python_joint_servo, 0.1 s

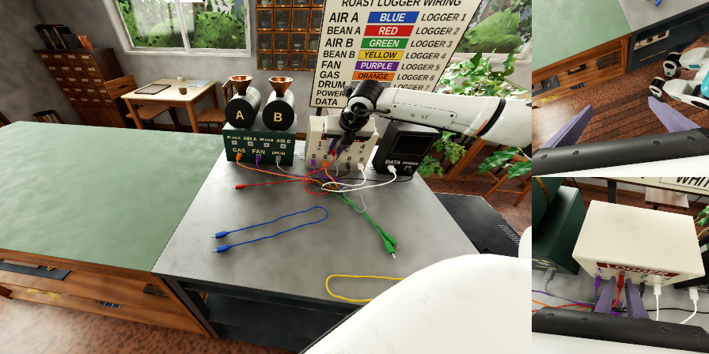R joints 116 77 -117 100 -112 72 63, 524 -531 947, 41 -31 -86, -61 -80 0, 23. L joints 94 97 -69 121 -70 98 -22, 328 392 1021, 16 -20 -97, -77 -64 0, 128. Torso joints 325. Base. Head -29 40. Camera 144 -41 1303, 67 -37 -64, -49 -87 0
right.servo_j([2.020, 1.350, -2.033, 1.740, -1.959, 1.260, 1.102])
right.gripper.move(0.023)
left.servo_j([1.646, 1.696, -1.201, 2.119, -1.229, 1.710, -0.383])
left.gripper.move(0.128)
torso.move(0.325)
base.move(0.000, 0.000, 0.000)
head.move(-0.506, 0.700)

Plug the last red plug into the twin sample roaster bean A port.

right.servo_j([2.043, 1.368, -2.015, 1.777, -1.954, 1.300, 1.096])
left.servo_j([1.646, 1.699, -1.201, 2.120, -1.229, 1.710, -0.385])
